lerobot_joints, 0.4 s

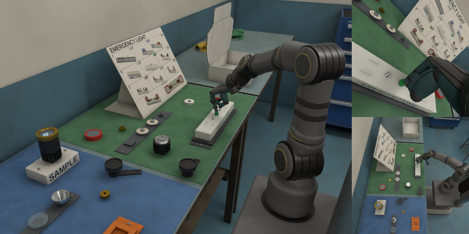R joints 53 -6 5 122 34 37 -56, 369 -234 846, 0 0 -100, 97 -24 0, 0, tips 18 37 68, 14 40 105, 5 37 62. Torso joints 352. Base. Camera 59 757 1357, 38 -80 -47, -90 -44 1
{"j1.pos": 52.9, "j2.pos": -6.5, "j3.pos": 5.5, "j4.pos": 122.0, "j5.pos": 33.8, "j6.pos": 37.0, "j7.pos": -55.6, "grip.pos": 0, "thumb_x.pos": 17.8, "thumb_y.pos": 37.2, "thumb_z.pos": 67.6, "index_x.pos": 14.4, "index_y.pos": 40.4, "index_z.pos": 104.7, "middle_x.pos": 4.8, "middle_y.pos": 37.0, "middle_z.pos": 62.3, "t1.pos": 352.4, "forward.pos": 0.0, "left.pos": 0.0, "turn_left.pos": 0.0}

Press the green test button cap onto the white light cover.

{"j1.pos": 52.3, "j2.pos": -4.8, "j3.pos": 5.0, "j4.pos": 124.0, "j5.pos": 36.4, "j6.pos": 33.9, "j7.pos": -58.8, "grip.pos": 0, "thumb_x.pos": 17.2, "thumb_y.pos": 37.0, "thumb_z.pos": 67.2, "index_x.pos": 14.0, "index_y.pos": 40.9, "index_z.pos": 105.2, "middle_x.pos": 4.8, "middle_y.pos": 36.9, "middle_z.pos": 62.2, "t1.pos": 352.1, "forward.pos": 0.2, "left.pos": -0.1, "turn_left.pos": 0.0}
